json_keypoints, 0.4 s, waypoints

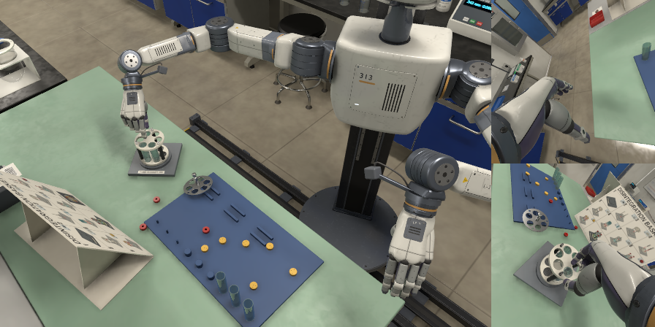R 317 -698 120, 4 3 -100, 91 41 5, 21, tips 15 22 124, 15 72 125, 6 44 73, -10 40 66, -21 39 59. L 608 112 230, 0 0 -100, -100 0 0, 96, tips 15 12 123, 21 -106 124, 4 -106 125, -13 -107 122, -28 -104 102. Base. Camera 1084 14 1008, -61 -28 -74, -37 93 -6
{"right": {"points": [312.3, -701.9, 239.8, 298.1, -706.6, 119.0, 335.5, -689.6, 120.9], "thumb": [14.9, 22.0, 124.3], "index": [15.3, 72.2, 125.3], "middle": [6.4, 43.9, 73.5], "ring": [-10.1, 39.9, 65.8], "little": [-21.1, 38.7, 59.3]}, "left": {"points": [608.4, 112.0, 349.9, 550.3, 111.9, 230.0, 666.3, 112.0, 229.9], "thumb": [15.1, 12.0, 123.1], "index": [21.1, -105.7, 124.2], "middle": [4.0, -106.2, 125.3], "ring": [-12.5, -106.9, 121.5], "little": [-28.1, -104.4, 102.2]}, "base": [0.0, 0.0, 0.000]}

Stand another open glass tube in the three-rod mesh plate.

{"right": {"points": [321.1, -691.7, 261.1, 306.9, -696.4, 140.3, 344.3, -679.4, 142.2], "thumb": [15.1, 21.8, 124.3], "index": [15.3, 72.5, 125.3], "middle": [6.4, 43.8, 74.5], "ring": [-10.2, 40.0, 65.8], "little": [-20.9, 38.7, 59.0]}}
